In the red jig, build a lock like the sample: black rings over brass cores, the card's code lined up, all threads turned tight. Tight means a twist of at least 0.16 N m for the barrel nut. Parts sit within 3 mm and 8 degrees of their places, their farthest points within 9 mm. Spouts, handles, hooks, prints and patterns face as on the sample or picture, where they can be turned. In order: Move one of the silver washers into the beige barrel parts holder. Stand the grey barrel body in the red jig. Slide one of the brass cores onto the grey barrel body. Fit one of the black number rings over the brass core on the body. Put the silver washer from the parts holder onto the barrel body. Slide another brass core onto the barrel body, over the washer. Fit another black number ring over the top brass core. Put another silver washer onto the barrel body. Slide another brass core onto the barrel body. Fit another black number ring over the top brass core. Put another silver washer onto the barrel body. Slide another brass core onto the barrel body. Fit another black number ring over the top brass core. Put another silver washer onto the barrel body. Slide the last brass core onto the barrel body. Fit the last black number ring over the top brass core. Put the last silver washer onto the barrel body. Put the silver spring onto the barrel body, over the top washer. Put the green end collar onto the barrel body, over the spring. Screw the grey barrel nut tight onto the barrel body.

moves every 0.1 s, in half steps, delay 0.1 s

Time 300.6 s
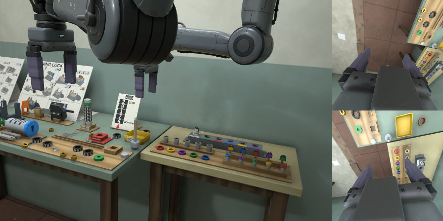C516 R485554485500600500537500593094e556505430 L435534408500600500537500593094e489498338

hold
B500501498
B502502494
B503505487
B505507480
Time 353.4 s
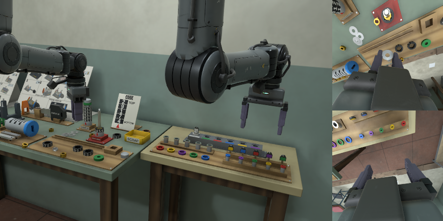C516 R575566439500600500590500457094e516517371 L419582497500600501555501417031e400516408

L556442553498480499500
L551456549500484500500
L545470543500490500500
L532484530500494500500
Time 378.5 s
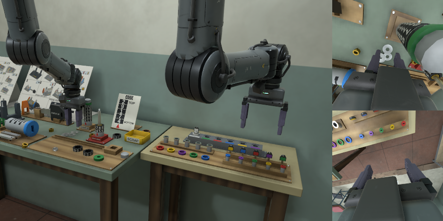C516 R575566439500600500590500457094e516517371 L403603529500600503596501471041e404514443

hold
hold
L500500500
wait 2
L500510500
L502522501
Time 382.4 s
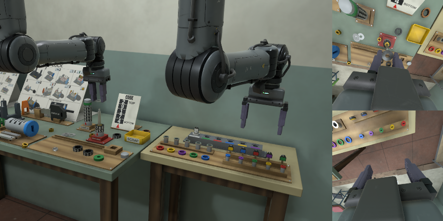C516 R575566439500600500590500457094e516517371 L435569512505599509596498471033e404517421

L502500501
hold
hold
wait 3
L500512500
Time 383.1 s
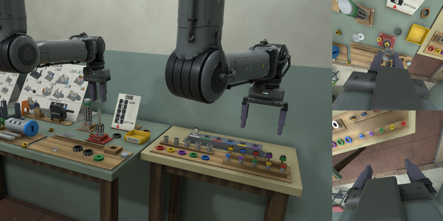C516 R575566439500600500590500457094e516517371 L435569512505599509596498471033e404517421

L500526500
L500532500499500502500
L500530500
L499528502
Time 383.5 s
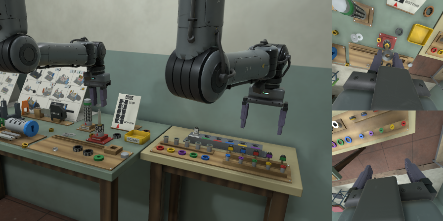C516 R575566439500600500590500457094e516517371 L435574512504600509596499471033e405517421

L500528500
L500520500
L498512499
L500506500
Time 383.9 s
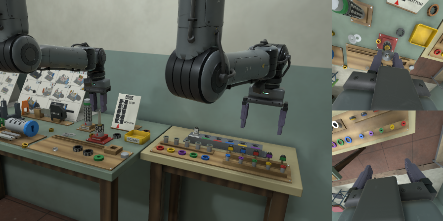C516 R575566439500600500590500457094e516517371 L435579512504600509596499471033e405517421

L500504500
hold
hold
L501496498
L501492498
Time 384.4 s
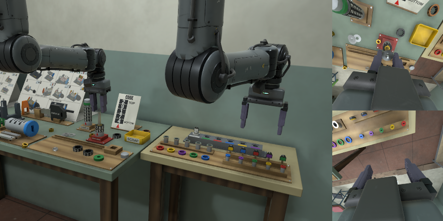C516 R575566439500600500590500457094e516517371 L435580512504600509596499471033e406517421

L500496500
L500504500
L500508500
L500506500
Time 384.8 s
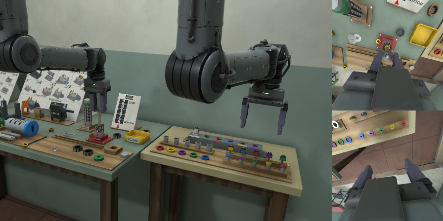C516 R575566439500600500590500457094e516517371 L435580512504600509596499471033e405517421

hold
hold
L500518500
L500538500
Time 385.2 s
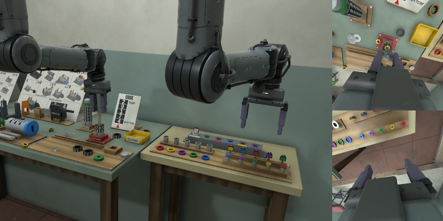C516 R575566439500600500590500457094e516517371 L435581512504600509596499471033e406517421

L500550500
L500554500
L500544500e514500503
L500530500500500500510
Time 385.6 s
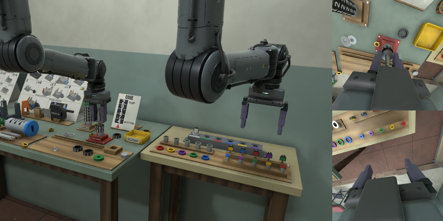C516 R575566439500600500590500457094e516517371 L435592512504600509596499471033e407517423

hold
L500504500
hold
L500500500
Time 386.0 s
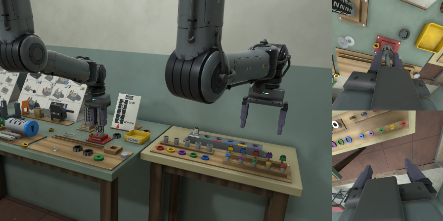C516 R575566439500600500590500457094e516517371 L435595512504600509596499471040e409517423

hold
hold
hold
L497488492
L490474484
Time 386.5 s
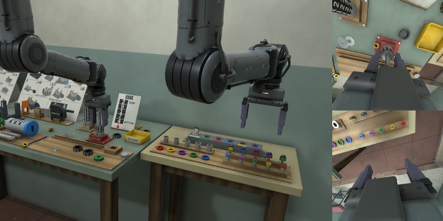C516 R575566439500600500590500457094e516517371 L435594512504600509596499471043e409517423

L468460470500502500500
L447454464500502500486
L424458477497504501500
L410466501496508503500
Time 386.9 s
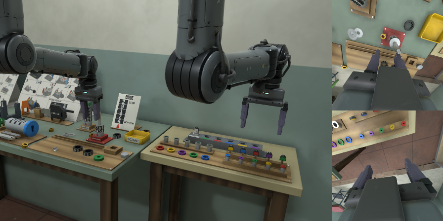C516 R575566439500600500590500457094e516517371 L427585505504600508595499470043e405517415

L404478525496508503500
L405490537496508503500
L407500545496508503500
L408508547495508504500
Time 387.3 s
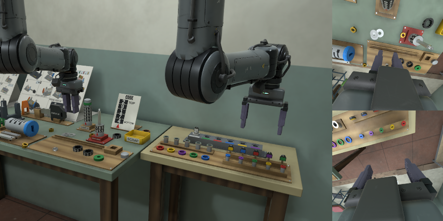C516 R575566439500600500590500457094e516517371 L405581511503600506593499464029e406517417

L413518552495508504500
L416528554496508503500
L422540552496508503500
L431552548496506503500
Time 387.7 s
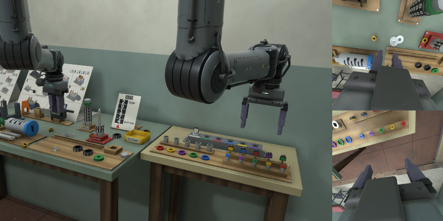C516 R575566439500600500590500457094e515517371 L386587523501600502591500458029e403517432

L450560535499504502500
L470560523499504502500
L486550511
L494532504
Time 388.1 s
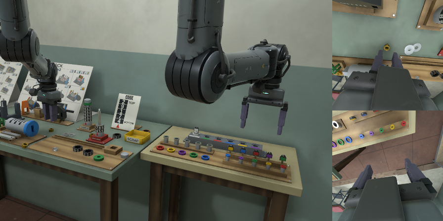C516 R575566439500600500590500457094e516517371 L376600530500600500589500455029e395513446

L500516500
L501506498
hold
hold
hold
